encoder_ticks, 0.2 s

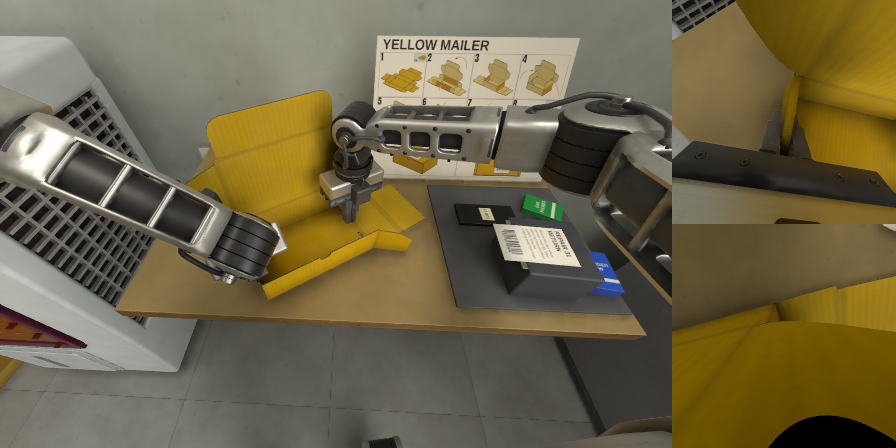R joints 80 20 -96 77 -98 78 -144, 498 -77 16, 1 1 -100, 38 -93 0, 2. L joints 101 18 -130 121 -130 78 -41, 413 123 34, 54 24 -81, 41 -91 1, 10. Torso joints 462. Base. Head -6 50. Camera 113 -8 451, 64 -7 -76, -11 -99 0
2953,2277,958,2919,936,2936,405,2,3195,2256,566,3425,574,2937,1585,10,462,0,0,2048,1979,2617

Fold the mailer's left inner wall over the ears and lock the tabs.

2943,2273,952,2913,936,2932,397,0,3169,2267,567,3408,562,2930,1572,8,457,0,0,2048,1978,2616
